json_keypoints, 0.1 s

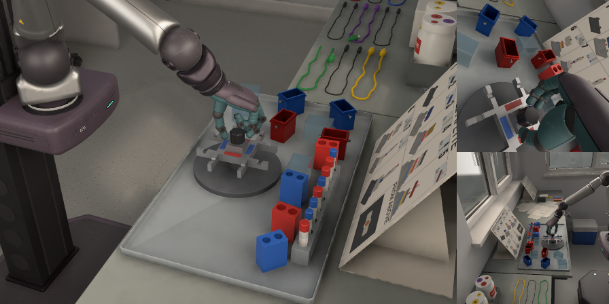R 524 -10 103, -1 -1 -100, 79 62 -1, 35, tips 15 22 124, 23 72 125, 6 72 125, -10 40 66, -21 39 59. Base. Camera 882 -968 778, -30 76 -58, 93 36 -1
{"arm": {"points": [524.8, -8.2, 223.2, 501.9, -26.6, 103.6, 545.4, 7.4, 102.8], "thumb": [15.1, 21.6, 124.1], "index": [23.5, 71.9, 125.2], "middle": [5.8, 71.9, 125.1], "ring": [-9.7, 40.1, 66.0], "little": [-21.0, 38.7, 59.4]}, "base": [0.0, 0.0, 0.000]}

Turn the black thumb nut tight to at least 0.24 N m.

{"arm": {"points": [524.3, -10.5, 223.3, 516.0, -37.0, 103.4, 532.5, 15.5, 103.3], "thumb": [14.3, 21.9, 124.2], "index": [23.4, 72.0, 125.1], "middle": [5.8, 71.3, 125.1], "ring": [-9.8, 40.4, 65.3], "little": [-20.7, 38.6, 59.3]}, "base": [0.0, 0.1, 0.000]}
